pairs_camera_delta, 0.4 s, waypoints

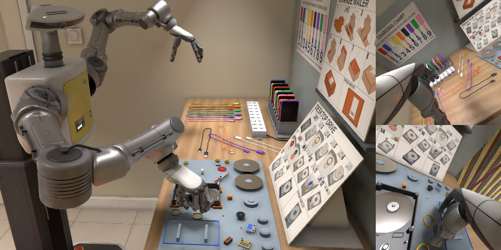R 19 247 1029, 7 93 35, 85 13 -50, 20, tips 16 25 122, 17 76 124, 7 47 80, -11 44 71. L -10 -291 1566, 3 93 38, -100 -1 9, 104, tips 9 10 133, 25 -112 135, 6 -113 135, -11 -113 131. Base. Camera 662, -2 -92 -38

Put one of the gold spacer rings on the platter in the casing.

R: position x=+9 y=+23 z=+20 thumb thumb_x=+0 thumb_y=-1 thumb_z=+0 index index_x=+0 index_y=+0 index_z=+0 ring ring_x=+0 ring_y=+0 ring_z=+0 | L: position x=+0 y=+0 z=+0 | base forward=+0 left=+0 turn_left=+0.0
